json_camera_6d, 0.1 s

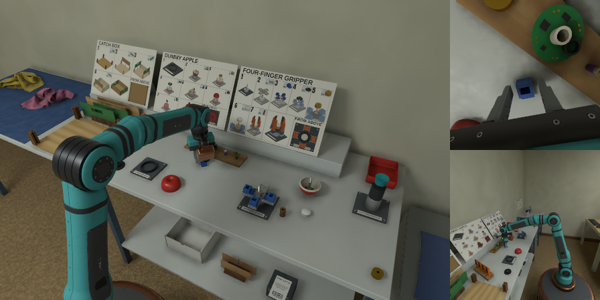R -99 39 1372, 3 79 61, 95 -21 21, 46. Base. Camera 891, -3 -79 -61
{"arm": {"position": [-0.099, 0.039, 1.372], "rotation": [-0.295, -0.577, 0.761, 0.955, -0.207, 0.214], "gripper": 0.046}, "base": [0.000, 0.000, 0.000]}

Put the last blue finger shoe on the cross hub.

{"arm": {"position": [-0.099, 0.042, 1.375], "rotation": [-0.295, -0.577, 0.761, 0.955, -0.207, 0.214], "gripper": 0.046}, "base": [0.000, 0.000, 0.000]}
